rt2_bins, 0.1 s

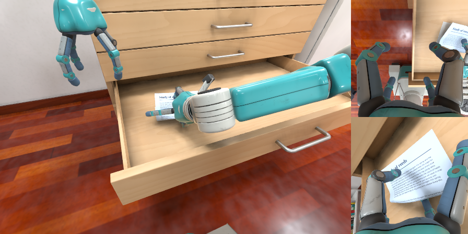R 528 -172 322, 84 -1 -54, -54 0 -84, 48, tips 0 -31 123, 96 0 108, 0 30 123, -96 0 109. L 531 19 471, 0 0 -100, 70 -71 0, 99, tips 0 56 123, 55 0 123, 0 -56 123, -56 0 123. Camera 164 -29 607, 72 -27 -64, -34 -94 0

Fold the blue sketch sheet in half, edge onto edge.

0 124 128 129 128 128 128 157 128 128 128 128 128 128 128 128 128 128 128 128 128 128 128 128 128 128 55 128 128 128 128 128 128 128 128 128 128 128 128
